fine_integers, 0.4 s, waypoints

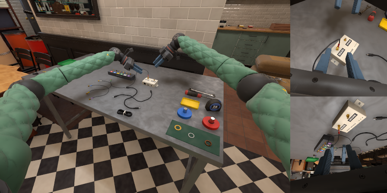R 964 187 145, -21 64 -74, -87 -46 -16, 35. L 932 291 93, 22 -79 -57, -96 -27 0, 35. Camera 151 29 464, 77 23 -59, 28 -96 0
96397,18735,14452,-22207,12431,7248,3454,93211,29066,9338,18927,-14383,9861,3516

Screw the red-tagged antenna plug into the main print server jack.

97408,15695,19867,-22209,12431,7269,3454,92168,32745,13987,18914,-14387,9840,3517
